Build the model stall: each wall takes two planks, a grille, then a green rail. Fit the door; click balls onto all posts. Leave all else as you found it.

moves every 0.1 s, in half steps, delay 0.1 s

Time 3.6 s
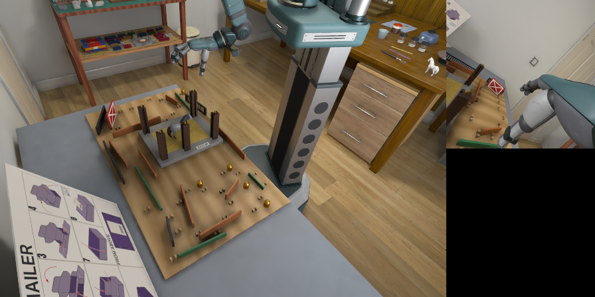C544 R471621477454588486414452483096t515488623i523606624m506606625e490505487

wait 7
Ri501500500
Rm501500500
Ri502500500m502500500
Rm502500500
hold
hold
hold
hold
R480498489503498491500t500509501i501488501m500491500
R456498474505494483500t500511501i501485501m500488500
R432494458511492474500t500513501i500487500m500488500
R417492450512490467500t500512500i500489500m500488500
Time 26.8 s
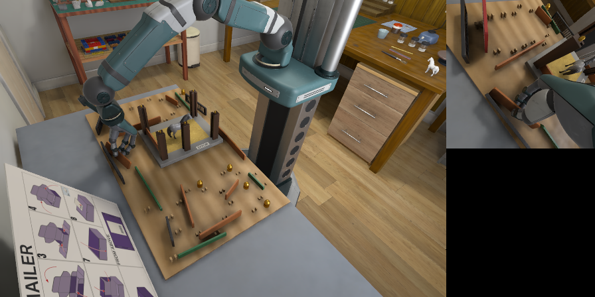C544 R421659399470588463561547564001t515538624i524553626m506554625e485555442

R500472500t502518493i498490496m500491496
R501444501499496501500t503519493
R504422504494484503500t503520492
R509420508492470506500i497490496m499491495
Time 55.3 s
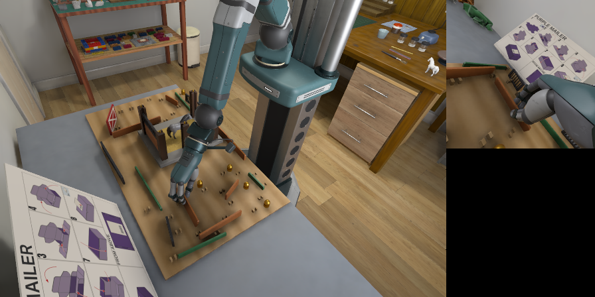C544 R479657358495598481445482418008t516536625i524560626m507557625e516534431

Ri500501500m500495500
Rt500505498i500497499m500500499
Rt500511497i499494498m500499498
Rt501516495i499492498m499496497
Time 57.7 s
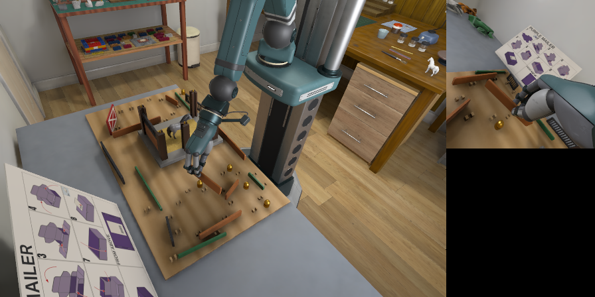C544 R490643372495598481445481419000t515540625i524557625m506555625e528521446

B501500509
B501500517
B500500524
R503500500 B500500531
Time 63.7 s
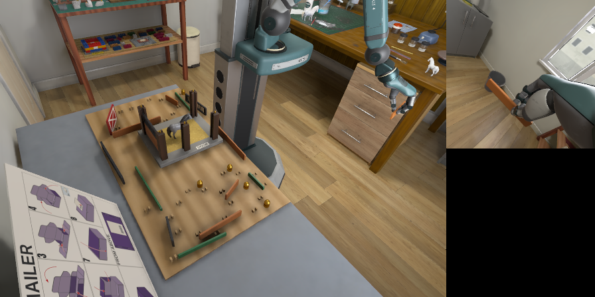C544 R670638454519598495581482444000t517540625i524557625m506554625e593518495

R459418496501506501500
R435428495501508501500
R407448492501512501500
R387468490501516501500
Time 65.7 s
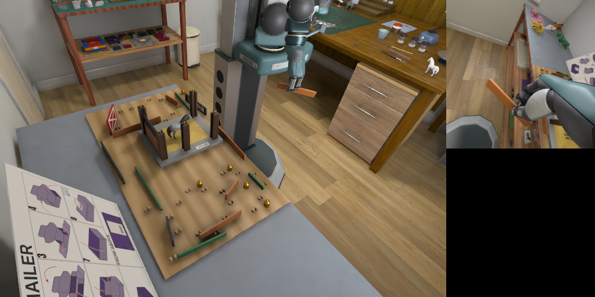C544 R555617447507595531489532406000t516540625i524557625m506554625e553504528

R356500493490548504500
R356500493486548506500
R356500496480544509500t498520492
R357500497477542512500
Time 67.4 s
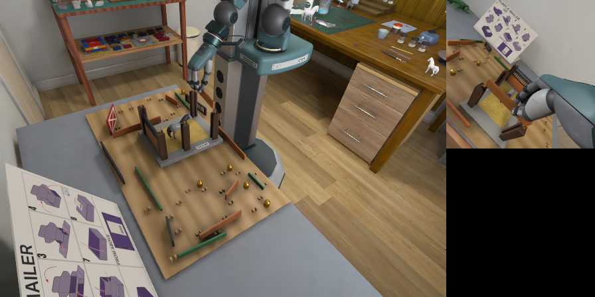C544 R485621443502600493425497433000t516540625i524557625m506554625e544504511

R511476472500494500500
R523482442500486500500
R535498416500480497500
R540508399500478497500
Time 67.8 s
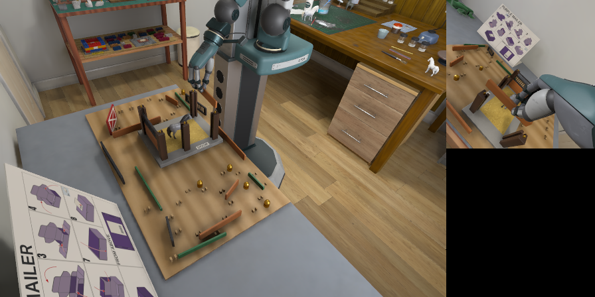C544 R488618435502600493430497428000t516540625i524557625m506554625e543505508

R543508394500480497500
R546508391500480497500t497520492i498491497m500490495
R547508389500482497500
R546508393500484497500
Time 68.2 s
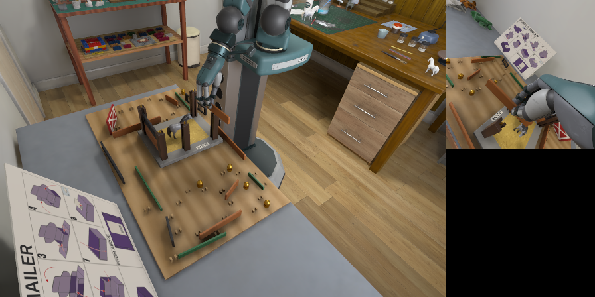C544 R495619416505600495440499420000t516540625i524557625m506554625e539507499

R543508405500486497500
R535506425499490499500
R526504445499492499500
R515500470
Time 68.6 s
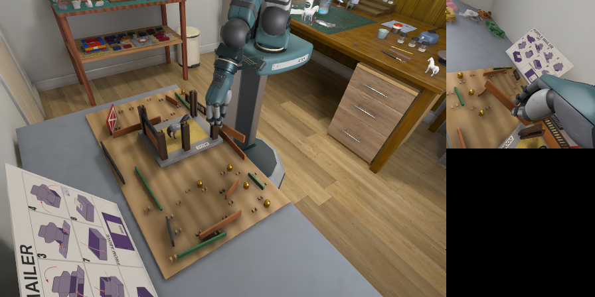C544 R503621396508600496449500414000t515540625i523556625m507554625e537512485

hold
hold
hold
B499500500
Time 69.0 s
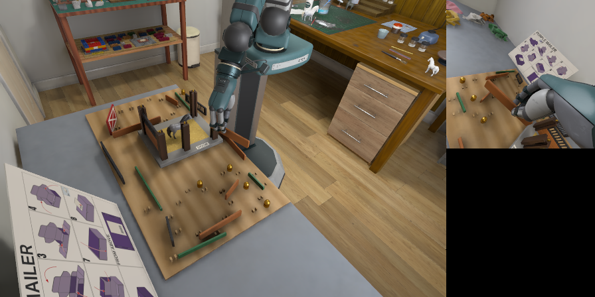C544 R504621393508600496451500413000t515540625i523556625m507554625e537512485

B492500501
R500500500 B481500502
B474500503
B480500503
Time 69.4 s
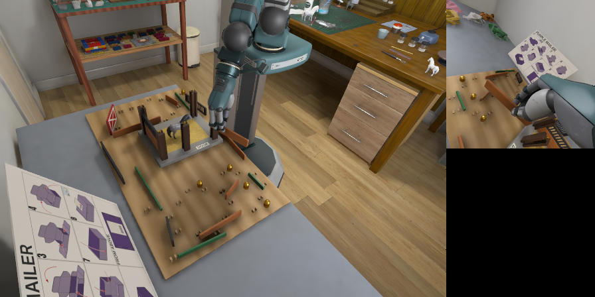C544 R503621396508600496451500413000t515540625i523556625m507554625e535512487

hold
hold
hold
hold
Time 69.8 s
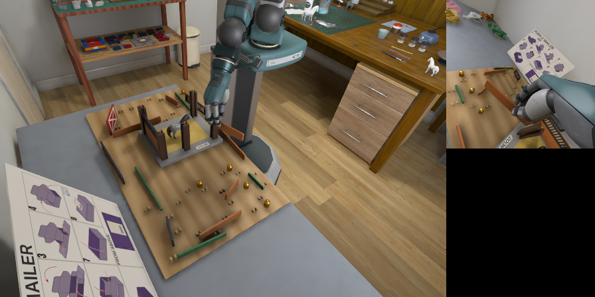C544 R501621399508600496451500413000t515540625i523556625m507554625e533512491

hold
hold
R495484517500502500500
R485470538500506500500
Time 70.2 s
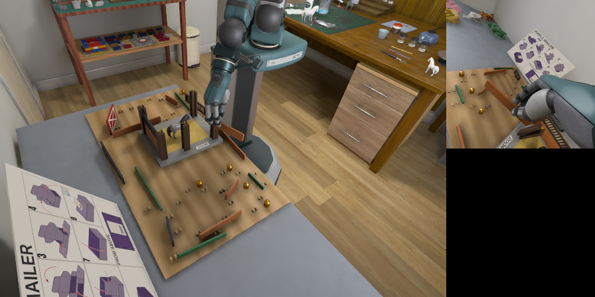C544 R501621400508600496451500413000t515540625i523556625m507554625e533512492

R472472574500512500500
R461486602501518499500
R454494618501522499500
R452496624501524499500
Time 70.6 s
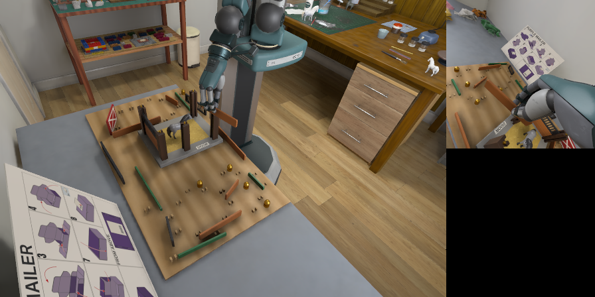C544 R496616413508600495444500417000t515540625i523556625m507554625e535508503

R452498621501526501500
R454502612503524500500
R468522578503518500500
R481538543
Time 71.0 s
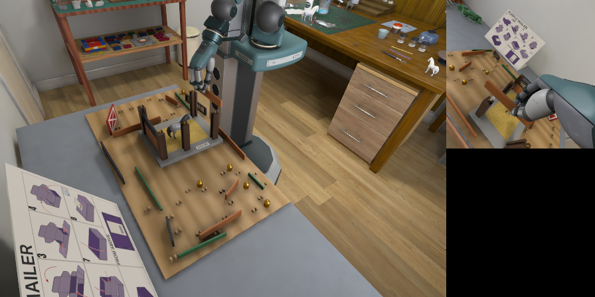C544 R487616437507600493431500428000t515540625i523556625m507554625e540504516

R489532517501504501500
hold
hold
hold
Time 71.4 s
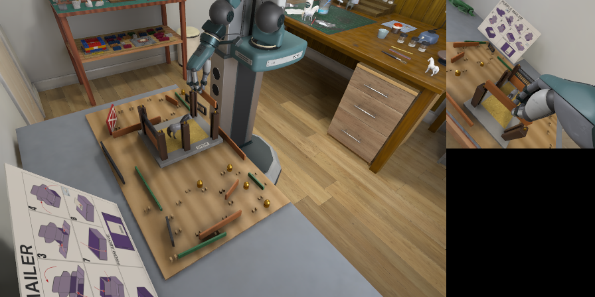C544 R485621443507600493427500431000t515540625i523556625m507554625e538505515

R497512500497504500500
R497524500494508497500
R499524501496506499500
R500516500
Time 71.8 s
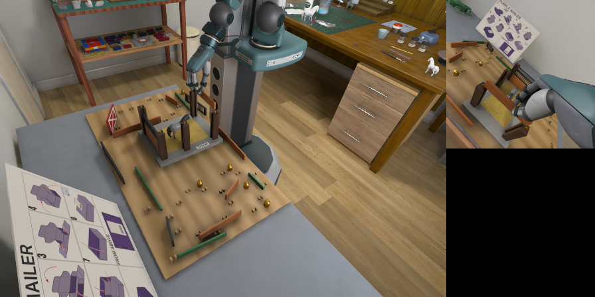C544 R485623443507599491426500433000t515540625i523556625m507554625e536505514

R500510500t499520492i499492497
R500508500
R499506504
R499504507
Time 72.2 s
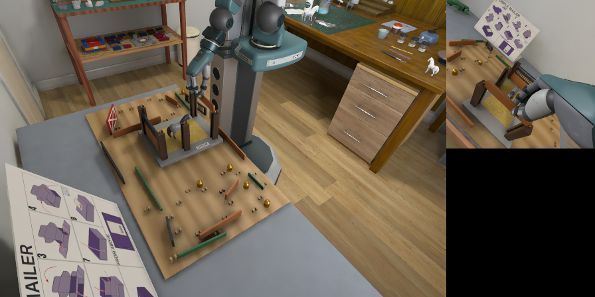C544 R484626443507599491425499434000t515540625i524556625m507554625e535506512

R496502504
R494502500
R496502499500500500500
R501502499
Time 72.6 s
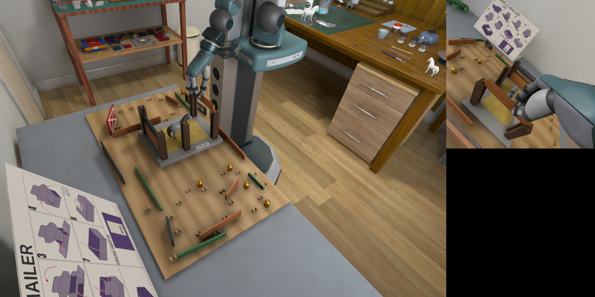C544 R484627443507599491425499434000t516540625i524556625m507554625e534506511

hold
hold
R500500500
hold
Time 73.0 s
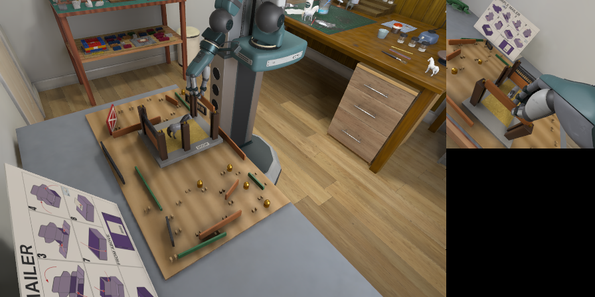C544 R484627443507599491425499434000t516540625i524556625m507554625e534506511

R500502500
R500514500
R500528500
R500540500
R500546500
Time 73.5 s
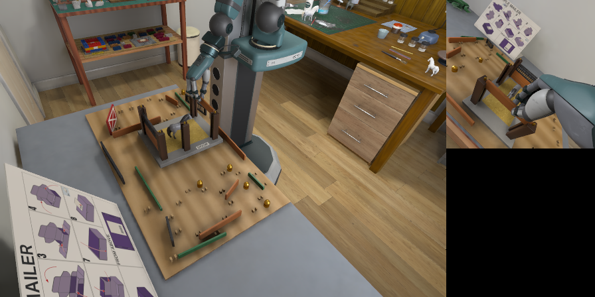C544 R484631443507599491425499434000t516540625i524556625m507554625e532507509

R500556500
R500562500
R500562500
R501558501
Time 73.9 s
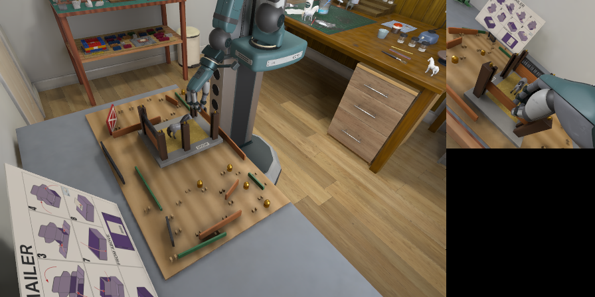C544 R484645443507599491425499434000t516540625i524556625m507554625e523512497

R501546501
R500534500
R500520500
R500512500t499515494i499494498m499492496
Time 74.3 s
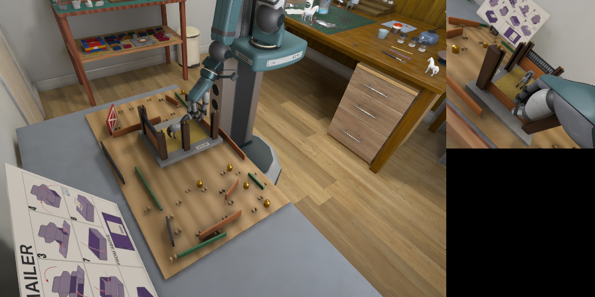C544 R484652443507599491425499434000t516540625i524556625m507554625e518516492

Rt499505498i500498499m500497498
Rt500499500i500501500m500501500
Rt500497500i500503500m500503500
Rt500496500i500505500m500505500
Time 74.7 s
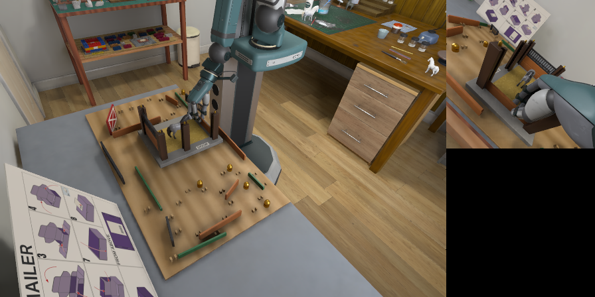C544 R484653443507599491425499434004t516537625i524558625m507556625e517517491

Rt499493499i500507500m500507500
Rt499495499i500503500m500505500
Ri499500500m499502500
Rt500499500
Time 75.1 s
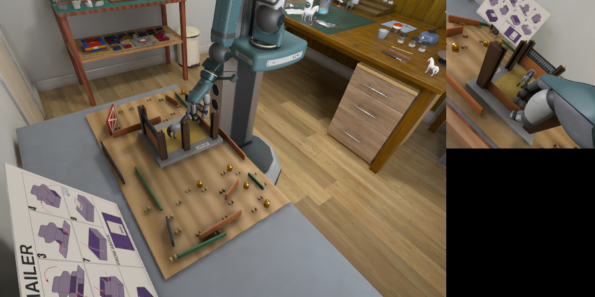C544 R484653443507599491425499434015t515532624i524563625m507562625e517517491

Rt500501500
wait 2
R500474500
R500444500
R501420499500498500500
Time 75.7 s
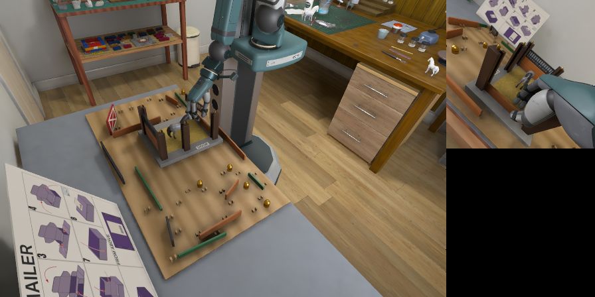C544 R484648443507599491425499434014t515533624i523561625m506561625e521514495

R500412492504494501500t500498500i500502500m500502500
R500410477510484501500
R501414462516474504500
R502430441524460507500
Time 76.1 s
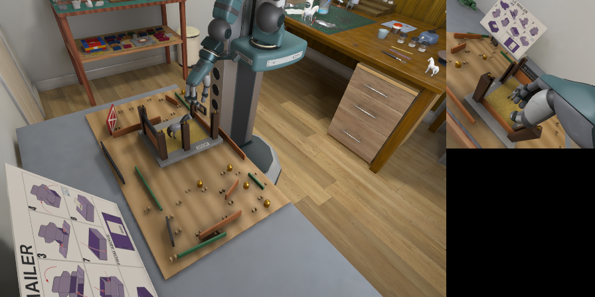C544 R484631441506600496430501429017t515531624i523563625m506563625e530508505

R502450421530448510500
R503472411533440510500
R505488407533438510500
R506498408531438508500
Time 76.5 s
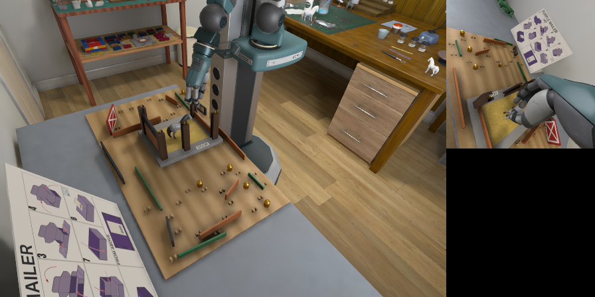C544 R484622426497598518461516409018t515531624i523563625m506563625e531508502

R506502408530436510500
R506502408528434508500
R506502408527434507500
R506502408528436505500
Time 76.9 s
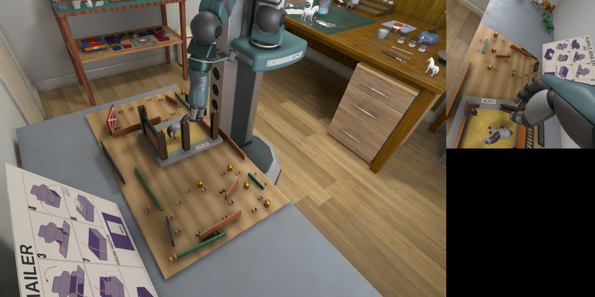C544 R484622405476591535509538408018t515531624i523563625m506563625e525520482

R506506408527436504500
R505524412525436503500
R505544421521442501500
R501568442514456500500
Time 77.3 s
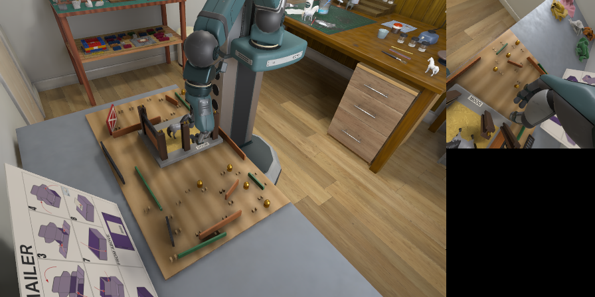C544 R484627387458583537546554429018t515531624i523563625m506563625e521538463

R501580465508474500500
R500574483503488500500
R500560494
R500534500
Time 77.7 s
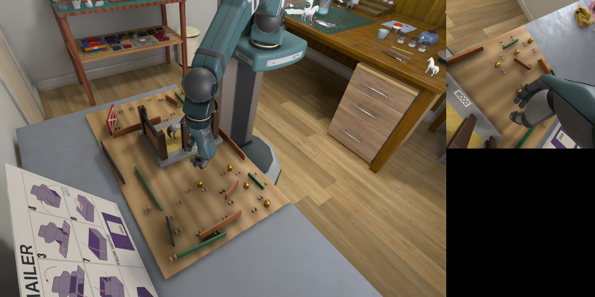C544 R484642382454582535555557438018t515531624i523563625m506563625e519550456

hold
hold
hold
B501500500
B508500500
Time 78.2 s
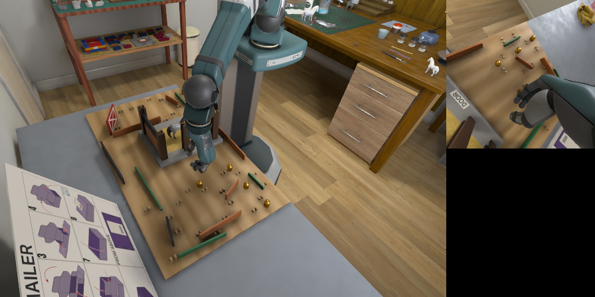C544 R484643382454582534554556438018t515531624i523563625m506563625e519550456

B521500500
B536500500
B548500500
B557500499
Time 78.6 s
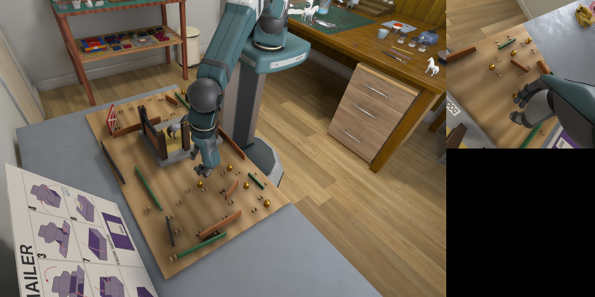C544 R488643376454582534554556438018t515531624i523563625m506563625e524550449

B561500499
B561500499
B557500500
B549500500
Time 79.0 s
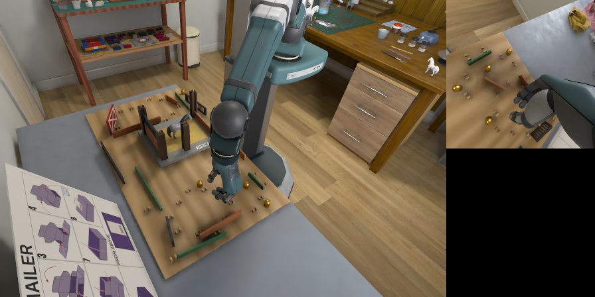C544 R502643355454582534554556438018t515531624i523563625m506563625e538550429

B538500500
B524500500
hold
hold
